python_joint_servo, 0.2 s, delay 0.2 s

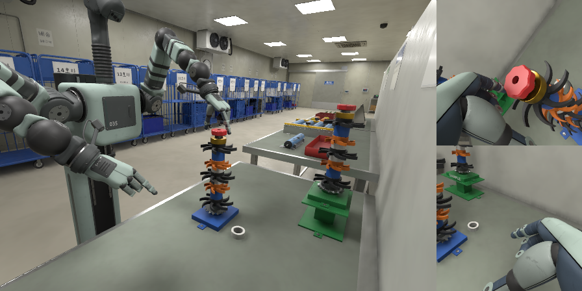R joints 158 53 -4 119 -4 -10 -23, 482 -247 198, -1 63 -78, 100 0 -2, 61, tips 13 -11 103, 13 89 104, 5 37 62, -8 34 55. L joints 156 -4 27 99 15 -20 1, 544 36 300, -1 0 -100, -98 21 1, 60, tips 13 10 103, 13 -88 104, 5 -36 62, -8 -34 55. Torso joints 683. Base. Camera 858 -573 437, -43 86 -27, 89 46 4
right.servo_j([2.755, 0.930, -0.067, 2.071, -0.065, -0.166, -0.398])
right.gripper.move(0.061)
right.move_thumb(0.013, -0.011, 0.103)
right.move_index(0.013, 0.089, 0.104)
right.move_middle(0.005, 0.037, 0.062)
right.move_ring(-0.008, 0.034, 0.055)
left.servo_j([2.718, -0.063, 0.465, 1.731, 0.269, -0.351, 0.020])
left.gripper.move(0.060)
left.move_thumb(0.013, 0.010, 0.103)
left.move_index(0.013, -0.088, 0.104)
left.move_middle(0.005, -0.036, 0.062)
left.move_ring(-0.008, -0.034, 0.055)
torso.move(0.683)
base.move(0.000, 0.000, 0.000)

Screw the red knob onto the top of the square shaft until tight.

right.servo_j([2.758, 0.928, -0.067, 2.075, -0.064, -0.164, -0.397])
left.servo_j([2.638, -0.150, 0.484, 1.551, 0.285, -0.427, 0.043])
left.gripper.move(0.061)
left.move_thumb(0.012, 0.010, 0.103)
left.move_index(0.013, -0.089, 0.104)
